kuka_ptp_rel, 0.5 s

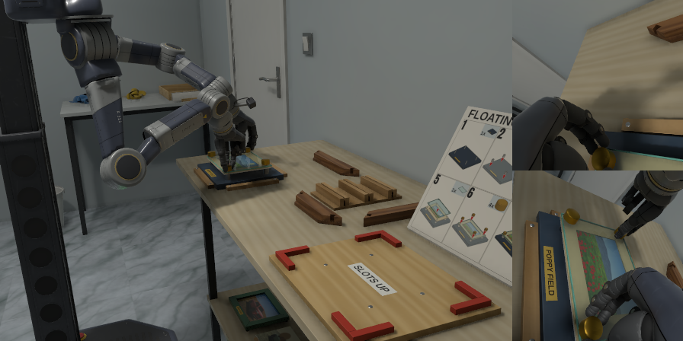R joints 58 20 -72 105 40 -78 -32, 428 -96 61, 0 0 -100, 58 81 0, 22, tips 15 28 125, 24 65 126, 6 65 126, -10 41 66, -22 39 59. L joints 14 75 -106 78 42 -84 112, 551 86 62, 0 1 -100, -80 -60 0, 21, tips 15 -29 124, 24 -65 125, 6 -65 125, -10 -41 65, -21 -39 59. Torso joints 634. Base. Camera 46 -1469 463, 31 91 -28, 94 -34 -5

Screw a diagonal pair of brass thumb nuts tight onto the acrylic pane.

R: PTP_REL {A1 2.52, A2 -7.94, A3 -1.39, A4 3.75, A5 -13.71, A6 1.28, A7 10.24}
R: GRIP(2.1)
R: SET_thumb({thumb_x 3.9, thumb_y 25.0, thumb_z -13.3})
R: SET_index({index_x -3.0, index_y -13.4, index_z -5.7})
R: SET_middle({middle_x -0.9, middle_y -12.9, middle_z -6.9})
R: SET_ring({ring_x 0.0, ring_y 0.0, ring_z -3.0})
R: SET_little({little_x 0.9, little_y 0.0, little_z -3.1})
L: PTP_REL {A1 4.78, A2 1.45, A3 -3.47, A4 5.01, A5 -2.55, A6 9.21, A7 -8.45}
L: GRIP(2.4)
L: SET_thumb({thumb_x 2.8, thumb_y -19.2, thumb_z -10.3})
L: SET_index({index_x -2.3, index_y 4.2, index_z -3.4})
L: SET_middle({middle_x -1.1, middle_y 5.1, middle_z -5.5})
L: SET_ring({ring_x 0.0, ring_y 0.1, ring_z -4.9})
L: SET_little({little_x 0.8, little_y -1.0, little_z -4.1})
